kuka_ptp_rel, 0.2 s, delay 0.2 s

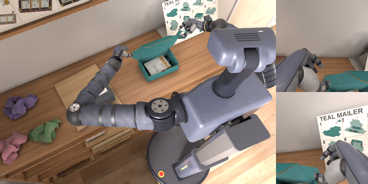R joints 33 54 -38 107 64 -41 61, 577 -170 200, 10 76 -64, 99 -13 0, 21, tips 15 22 124, 15 72 125, 6 44 74, -10 40 66, -22 39 60. L joints 72 67 -91 113 42 -23 104, 561 179 199, 16 -75 -64, -98 -22 1, 21, tips 15 -22 124, 15 -71 125, 6 -44 75, -10 -40 66, -22 -39 59. Torso joints 773. Base. Camera -151 394 1171, 41 -15 -90, -37 -93 -1

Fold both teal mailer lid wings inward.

R: PTP_REL {A1 -0.71, A2 -2.20, A3 -0.77, A4 -0.64, A5 -3.09, A6 0.33, A7 1.07}
R: GRIP(20.3)
L: PTP_REL {A1 -3.04, A2 -2.65, A3 1.89, A4 -0.77, A5 -4.21, A6 -1.41, A7 2.76}
L: GRIP(20.6)
